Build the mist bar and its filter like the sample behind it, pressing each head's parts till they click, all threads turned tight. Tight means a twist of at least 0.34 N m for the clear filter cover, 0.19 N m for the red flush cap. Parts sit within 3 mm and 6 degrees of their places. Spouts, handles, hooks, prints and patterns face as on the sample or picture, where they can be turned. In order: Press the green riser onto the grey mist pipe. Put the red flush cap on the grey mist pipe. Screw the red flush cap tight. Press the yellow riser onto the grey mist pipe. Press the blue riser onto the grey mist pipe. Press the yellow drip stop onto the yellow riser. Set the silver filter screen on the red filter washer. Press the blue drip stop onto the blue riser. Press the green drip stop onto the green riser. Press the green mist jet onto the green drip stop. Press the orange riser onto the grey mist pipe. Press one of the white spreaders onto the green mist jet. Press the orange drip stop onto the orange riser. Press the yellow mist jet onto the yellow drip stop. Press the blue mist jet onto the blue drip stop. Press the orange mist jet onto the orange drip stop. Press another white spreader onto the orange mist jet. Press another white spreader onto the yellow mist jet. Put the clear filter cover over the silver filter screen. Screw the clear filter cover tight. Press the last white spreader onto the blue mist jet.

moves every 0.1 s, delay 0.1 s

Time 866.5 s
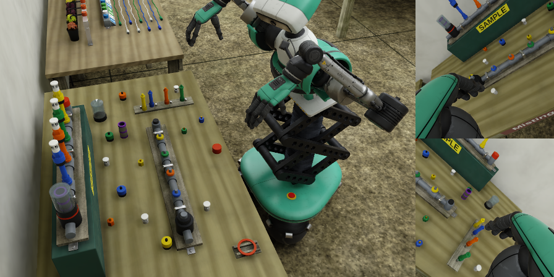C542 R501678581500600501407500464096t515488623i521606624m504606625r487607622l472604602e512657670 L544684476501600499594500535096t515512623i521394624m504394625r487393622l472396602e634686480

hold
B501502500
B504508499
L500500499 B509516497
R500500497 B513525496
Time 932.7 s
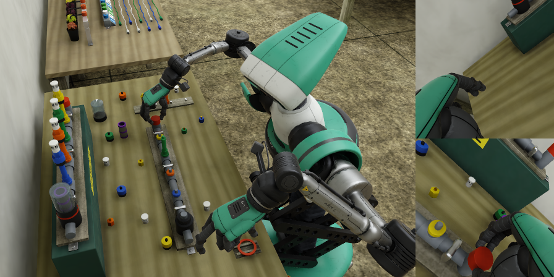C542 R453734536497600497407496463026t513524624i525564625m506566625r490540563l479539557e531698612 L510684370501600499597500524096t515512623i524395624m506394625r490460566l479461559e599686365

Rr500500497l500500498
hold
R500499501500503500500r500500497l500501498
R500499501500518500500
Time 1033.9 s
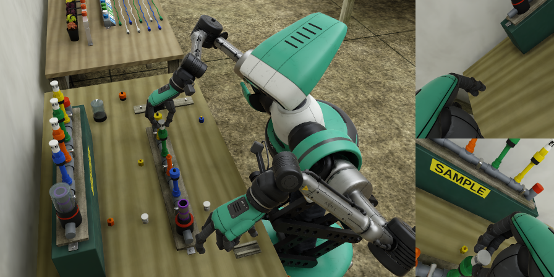C542 R463705495496600492400495492015t515528624i525558625m505559624r490543556l478541551e501671585 L510684371501600499597500524096t515512623i524395624m506394625r490460566l479461559e600685365

R496480509500499500500t500487500i499517500m501516500r500498507l501498506
R491482518500498500500t500492500m501511500l500499503
R483492531501497500500t500498500r500500503
R478504541501496500500r500500502l500500502e518518528
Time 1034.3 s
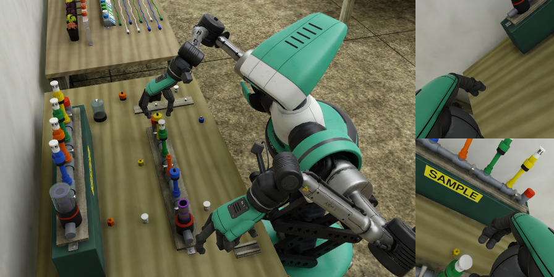C542 R461697500496600492401495490045t515515624i524576625m506576625r490541563l478540556e503671587 L510684371501600499597500524096t515512623i524395624m506394625r490460566l479461559e600685365

R475511546501495500500r500500502
R475513547501495500500r500499503
R475515547502495500500l500500502
R475516547502495500500
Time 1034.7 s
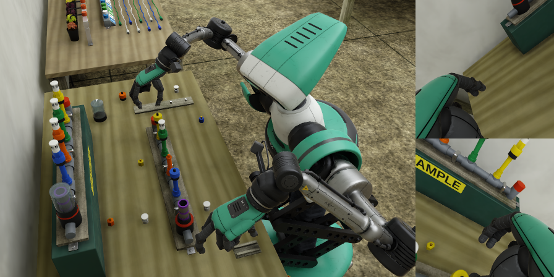C542 R451702519497600493402496483045t515516624i524577625m506577625r490540565l478540558e511680598 L510684371501600499597500524096t515512623i524395624m506394625r490460566l479461559e600685365

R475516547501495500500
R475516546501496500500
R476517546501496501500l501499501
R476518545502495501500
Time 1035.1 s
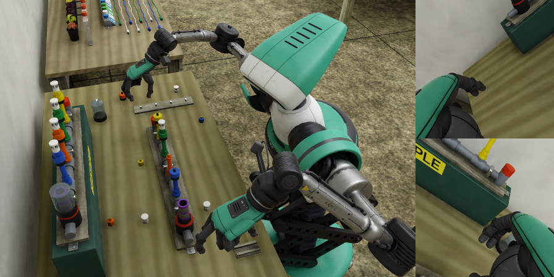C542 R439710541498600495403496476045t515516624i524577625m506577625r490540566l478539559e521690607 L510684371501600499597500524096t515512623i524395624m506394625r490460566l479461559e600685365

R476519545502495501500
R476520545501496500500
R476521545501496500500
R476521544502495501500
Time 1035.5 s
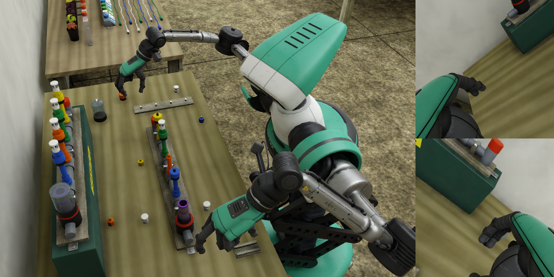C542 R431717558498600496405497470045t515516624i524577625m506577625r490540566l479539560e524693609 L510684371501600499597500524096t515512623i524395624m506394625r490460566l479461559e600685365

R476522544502495501500
R477522543501496501500
R477522542501496501500
R478522541501496501500e491498496
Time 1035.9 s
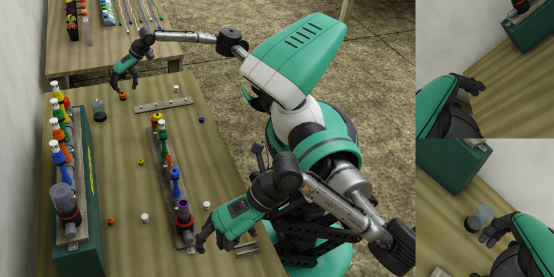C542 R421726576498600498407497463045t515516624i524577625m506577625r490540566l479539560e524695609 L510684371501600499597500524096t515512623i524395624m506394625r490460566l479461559e600685365

R481521535501496501500e490497496
R485517529502497501500e490497495
R489514521e491499495
R492509514501499501500
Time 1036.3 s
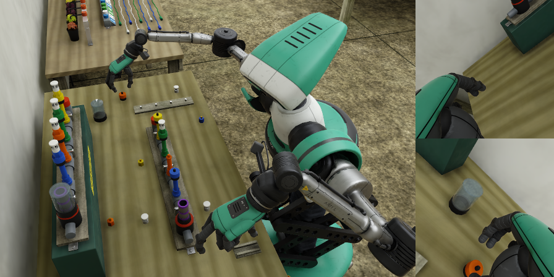C542 R414735590498600499409497458045t515516624i524577625m506577625r490540566l479539560e519694606 L510684371501600499597500524096t515512623i524395624m506394625r490460566l479461559e600685365

R496505507
hold
hold
hold
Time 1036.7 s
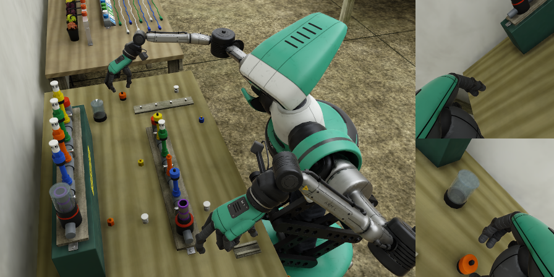C542 R412737593497600499409497458045t515516624i524577625m506577625r490540566l479539560e517694605 L510684371501600499597500524096t515512623i524395624m506394625r490460566l479461559e600685365

hold
R501510500t500503500i500497500m500497500
R501520500t500505500i500495500m500495500
R501524500
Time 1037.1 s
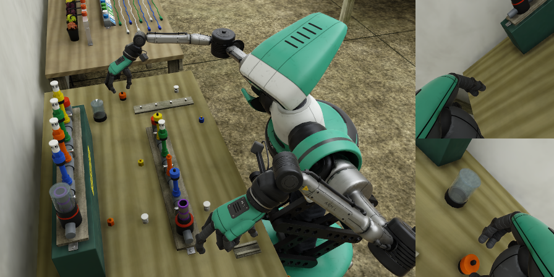C542 R412739593497600500409497458043t515518624i524575625m506575625r490540566l479539560e518694605 L510684371501600499597500524096t515512623i524395624m506394625r490460566l479461559e600685365

R500520500t500504500i500495500m500495500
R500512500t500504500i500495500m500495500
Ri500495500m500495500
Rt500504500i500495500m500495500
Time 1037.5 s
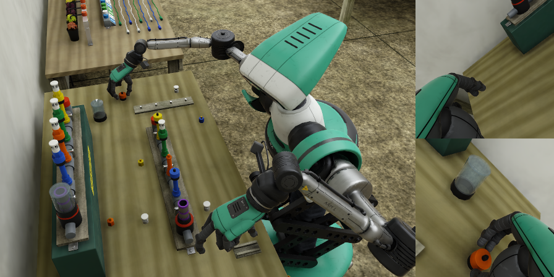C542 R412746593497600499409497458031t515523624i524569625m506569625r490540566l479539560e518696606 L510684371501600499597500524096t515512623i524395624m506394625r490460566l479461559e600685365

Rt500504500i500495500m500495500
Rt500504500i500495500m500495500
Rt500499500i500495500m500500499
Rt500505499i500498499m500498499l500500499
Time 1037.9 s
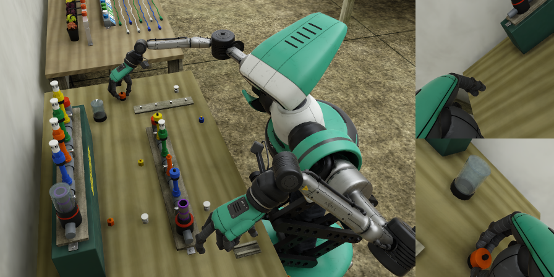C542 R412746593497600499409497458025t515524625i524564626m506565626r490540566l479539560e518696606 L510684371501600499597500524096t515512623i524395624m506394625r490460566l479461559e600685365

Rt501514496i499495498m500494497r500500497l500500498
Rt502518496i499495498m499493498l501500497
Rt502516496r500500497
Ri499493498m499492497r500500497l501501497
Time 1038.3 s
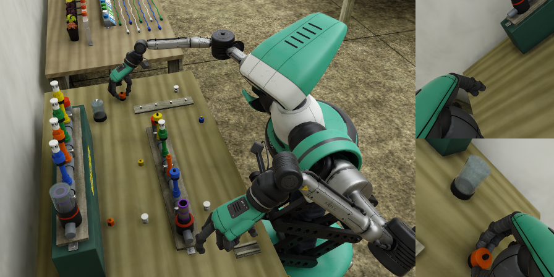C542 R412746593497600499409497458023t515526624i524564625m506565625r490540564l479539558e518696606 L510684371501600499597500524096t515512623i524395624m506394625r490460566l479461559e600685365

Rm500492497r500500497
R500498500r500500497l500500498
R501491498500499499500t501514496r500500497l500500498
R501482493500498500500
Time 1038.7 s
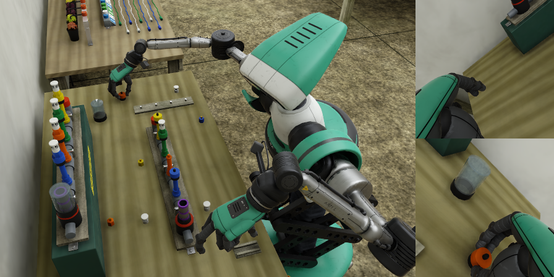C542 R412746593497600499409497458023t515527624i524564625m506565625r490540561l479539555e518696606 L510684371501600499597500524096t515512623i524395624m506394625r490460566l479461559e600685365

R502477481500495500500r500501497l500501498
R503477469500492500500
R505478458500489500500
R507479452500488500500r499501498l500501498
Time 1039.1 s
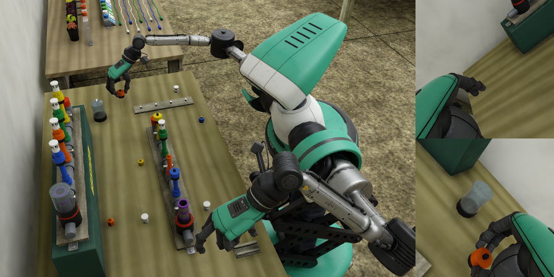C542 R413736581497600499414497448023t515527624i524564625m506565625r490541558l479540553e517694605 L510684371501600499597500524096t515512623i524395624m506394625r490460566l479461559e600685365

R510480448500487500500e495492497
R511480448499487500500
R513480449499486500500t500514497r500502499l500501500
R514481449500486500500t500515496m500492497l500501500
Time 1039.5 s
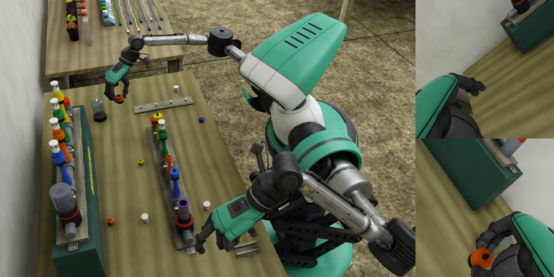C542 R417728562497600499424497435023t515527624i524564625m506565625r490541556l478541551e515692603 L510684371501600499597500524096t515512623i524395624m506394625r490460566l479461559e600685365

R515480449500486500500
R517480450499486500500t501515496
R519480451499486500500t502516496e489489492
R521480452500486500500t502517496i498492498m500491497e490488490
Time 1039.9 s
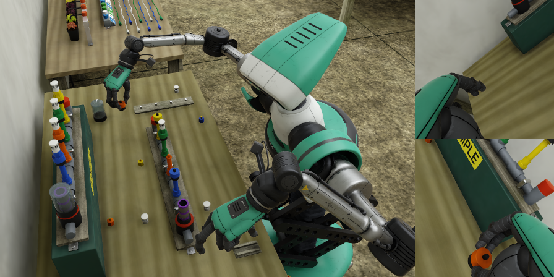C542 R423720541497600498439496421023t515526624i524563625m506565625r490543556l478542551e511689600 L510684371501600499597500524096t515512623i524395624m506394625r490460566l479461559e600685365

R522479452500486500500t502517495e489489488
R523480453499486500500t502518495i498491497m500490496e490490488
R525480454499486500500i499491497
R527480455500487500500t502519495
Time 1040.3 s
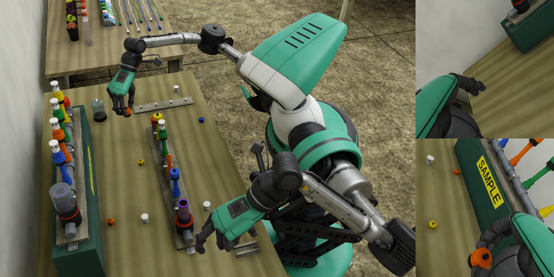C542 R432712521497600497456496410022t515527624i523563625m507565625r490543556l478542551e506684595 L510684371501600499597500524096t515512623i524395624m506394625r490460566l479461559e600685365

R529480455500487500500m499490496
R530480456499486500500
R531481457499486500500e490487483
R532481458500486500500e491485482
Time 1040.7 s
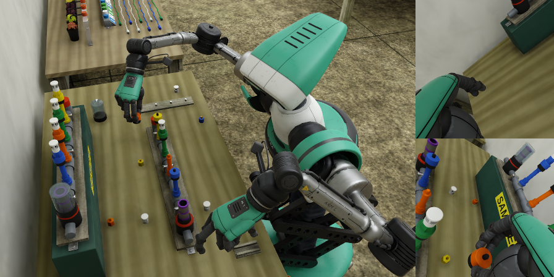C542 R444704502498600496475496403022t515527624i524563625m506564625r490543556l478542551e501681589 L510684371501600499597500524096t515512623i524395624m506394625r490460566l479461559e600685365

R533483460500487500500e491486481
R534488461499487500500
R534502463499487500500
R533515466500488500500
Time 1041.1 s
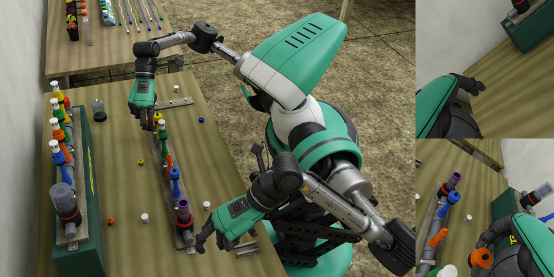C542 R458698485498600496494496400022t515527624i524563625m506564625r490543556l478542551e497675581 L510684371501600499597500524096t515512623i524395624m506394625r490460566l479461559e600685365

R528522473500490500500t502520494i498490497m500489496
R522522479499493500500e495503493
R515519487499495500500
R509514492
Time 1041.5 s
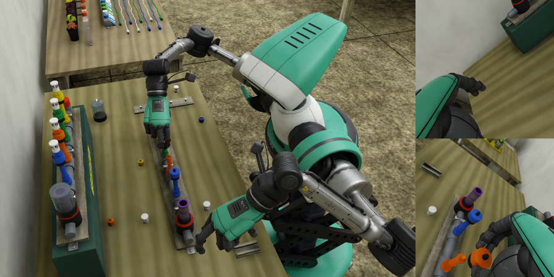C542 R469707474498600496507496400022t515527624i524563625m507564625r490543556l478542551e494676577 L510684371501600499597500524096t515512623i524395624m506394625r490460566l479461559e600685365

R504508497500499499500
hold
hold
R500499500
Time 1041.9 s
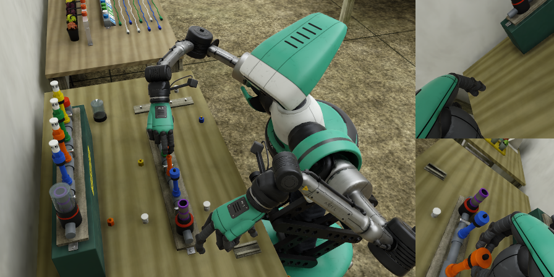C542 R470710473499600496509496400022t515527624i524563625m507564625r490543556l478542551e493677576 L510684371501600499597500524096t515512623i524395624m506394625r490460566l479461559e600685365

R500500500
R500504500
R501508500501500501500
R501509500
R501508500
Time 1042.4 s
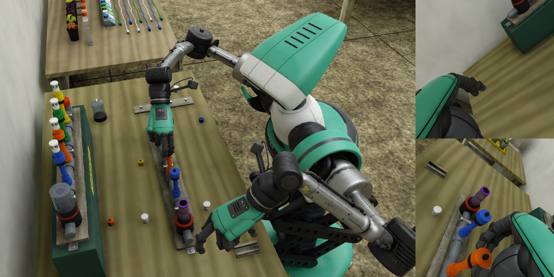C542 R470712473498600496509496400022t515527624i524563625m507564625r490543556l478542551e493678576 L510684371501600499597500524096t515512623i524395624m506394625r490460566l479461559e600685365

R500508500
R500508500
R500505500
hold
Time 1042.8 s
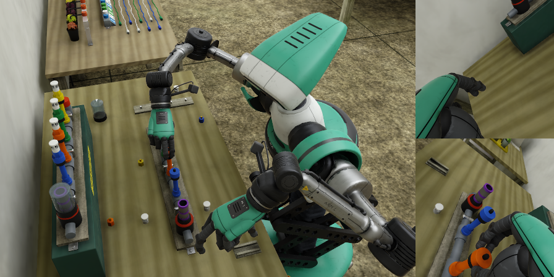C542 R470715472498600496509496400022t515527624i524563625m507564625r490543556l478542551e492679576 L510684371501600499597500524096t515512623i524395624m506394625r490460566l479461559e600685365

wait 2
R500508501t502526491i498488496m499487494
R500513501t503527491m499486494
R500517501i498487496
R499520500t503527490m499487495e499503500
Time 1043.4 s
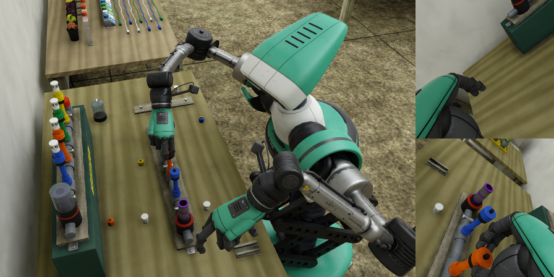C542 R470715472498600495509496400021t515527624i524563625m506564624r490543556l478542551e493679577 L510683371500600499597500524096t515512623i524395624m506394625r490460566l479461559e600685365

R499520500
hold
hold
hold
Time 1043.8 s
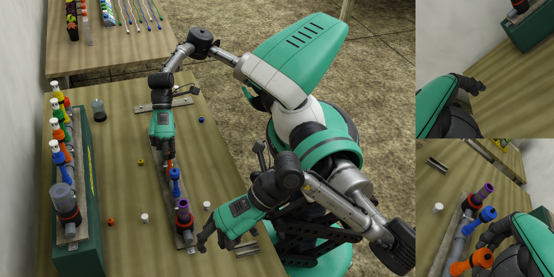C542 R471716472497600495508495400021t514527623i524562625m505563624r490543556l478542551e493679577 L510684371500600499597500524096t515512623i524395624m506394625r490460566l479461559e600685365

R499510500
R499502500
R499499500
R499496500
hold
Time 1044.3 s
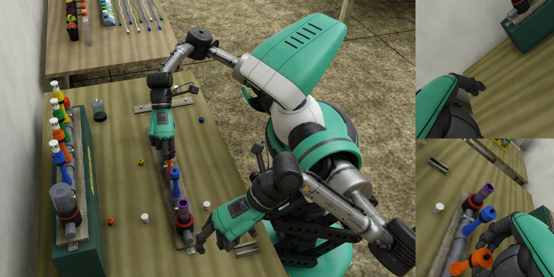C542 R470716472498600496509497400021t515527623i524562625m505564624r490543556l478542551e493679576 L510684371501600499597500524096t515512623i524395624m506394625r490460566l479461559e600685365

R500497500
R500497500500500500500
hold
Rt502520494i498490497m500490496
R500498500t500507499i499497499m500496499
R500499500t500499500i500501500m500501500
Rt500499500i500501500
R499497500t500499500i500502500m500502500
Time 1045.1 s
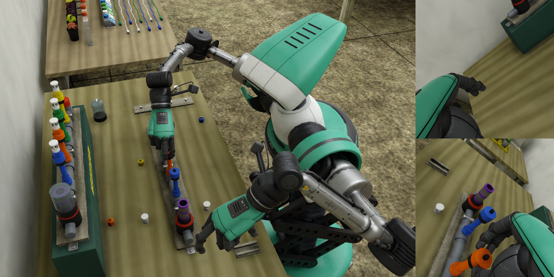C542 R470715472498600497509497400024t515525624i524564626m505565625r490543556l478542551e493679576 L510684371501600499597500524096t515512623i524395624m506394625r490460566l479461559e600685365

R500490500t500499500i500502500m500502500
R499483501500499500500t500495500i500507500m500506500r500499501l500499501
R495478505500496500500t500493500i500509500m501507500r500499502l500500503
R488478510500493499500t500496500m501506500r500498506l500499504e500496497
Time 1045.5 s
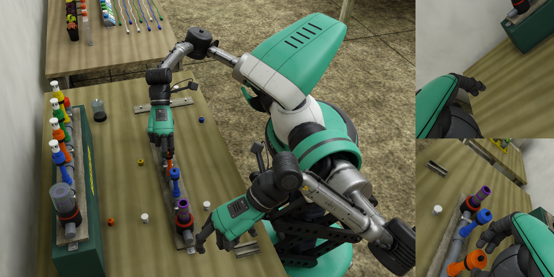C542 R470711473498600496509497400029t515523624i524567626m505568625r490543556l478542551e493678576 L510684371501600499597500524096t515512623i524395624m506394625r490460566l479461559e600685365

R479488517500489499500i500504500r500499504l501498506e498501497
R472500522501485499500r500497505e495508495
R470517523501484499500r500498503l501499502e493513494
R472529522501485500500r500499503l500500502
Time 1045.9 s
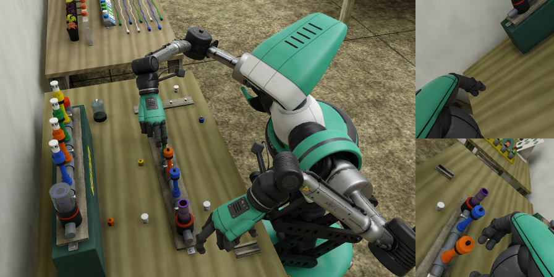C542 R462706479500600496524497403040t515519624i524575626m506574625r490541561l478540557e492678574 L510684371501600499597500524096t515512623i524395624m506394625r490460566l479461559e600685365

R475538519500487500500r500500502
R477542517500488500500
R479543516501489500500r500501502
R480541515501489500500e494515491
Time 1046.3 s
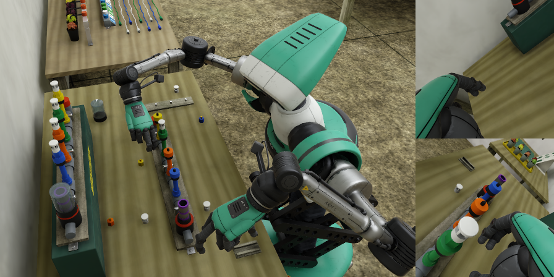C542 R451720487501600497543496410040t515519624i524575626m506574625r490539564l478540559e489686573 L510684371501600499597500524096t515512623i524395624m506394625r490460566l479461559e600685365

R483535513500491500500l501499501
R487528511500493500500
R491521508501495500500
R493514505501496500500
